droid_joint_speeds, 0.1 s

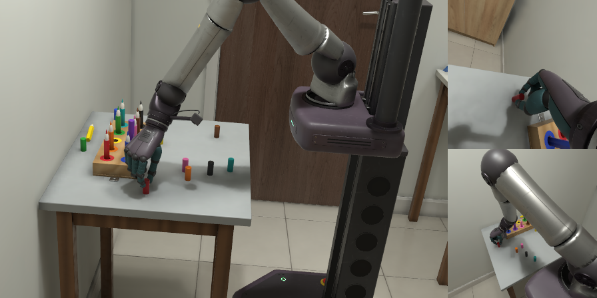R joints -28 53 -22 104 -80 -42 48, 521 183 37, 0 0 -100, 50 87 0, 4, tips 15 34 124, 16 61 125, 6 44 72, -10 40 63, -21 39 57. Torso joints 700. Base. Camera 344 1515 790, -1 -90 -44, -100 -3 8

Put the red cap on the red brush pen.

[0.03, -0.30, -0.19, -0.10, -0.61, -0.14, 0.57, 1.00, 0.000, 0.000, 0.000, 0.000, 0.000, 0.000, 0.000, 0.000, 0.000, 0.000, 0.000, 0.000, 0.000, 0.000, 0.000, 0.000, 0.000, 0.000, 0.00]
